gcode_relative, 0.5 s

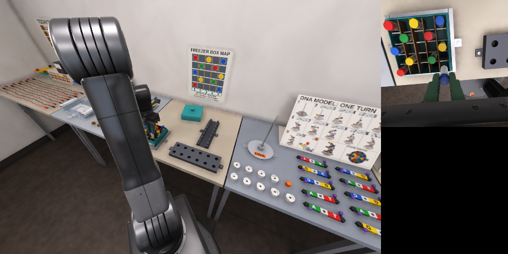R 499 -80 919, 0 0 -100, -76 -65 0, 17. Base. Camera -93 -36 1443, 67 -32 -67, -43 -90 0

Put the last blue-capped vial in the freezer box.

G91 G1 X-1.7 Y1.0 Z-27.4 A0.0 B0.0 C0.0 S13.9
